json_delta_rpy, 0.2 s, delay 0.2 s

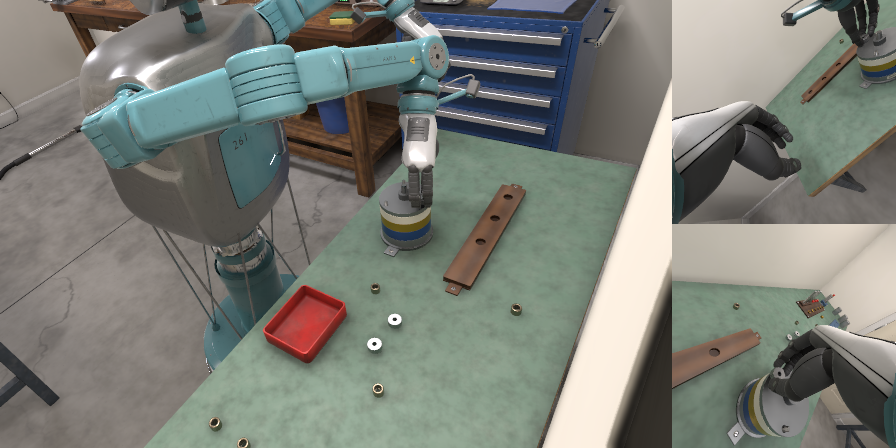R 550 -86 103, 0 0 -100, 13 -99 0, 14, tips 16 32 124, 24 62 125, 6 61 125. L 468 225 168, 0 0 -100, -97 25 0, 27, tips 15 -26 125, 23 -68 126, 6 -68 126. Base. Camera 722 -700 606, -38 66 -65, 91 39 -14

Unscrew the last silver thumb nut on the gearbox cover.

{"right": {"position": {"x": -0.4, "y": 0.1, "z": 0.0}, "rotation": {"roll": 0.4, "pitch": 0.1, "yaw": 22.8}, "grip": 0.00, "thumb": {"thumb_x": 0.2, "thumb_y": 3.4, "thumb_z": -1.5}, "index": {"index_x": -0.5, "index_y": -1.2, "index_z": -0.5}, "middle": {"middle_x": 0.2, "middle_y": -2.0, "middle_z": -0.5}}}
